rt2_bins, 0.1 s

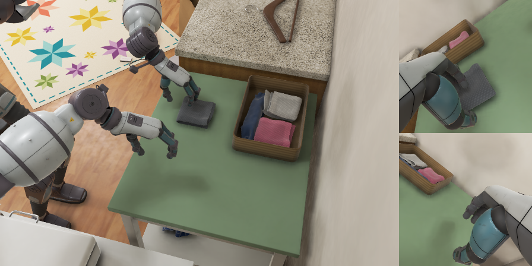R 707 -197 177, 17 3 -98, 98 14 17, 70, tips 21 13 153, 30 103 155, 5 103 155. L 687 132 66, 7 0 -100, -100 3 -7, 58, tips 21 -19 153, 30 -97 155, 6 -97 155. Camera 1004 -855 1079, -16 63 -76, 97 23 -1

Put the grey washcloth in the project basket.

0 128 128 128 128 128 128 105 128 128 128 128 128 128 128 128 128 128 128 125 128 128 128 136 128 128 128 128 128 128 128 128 128
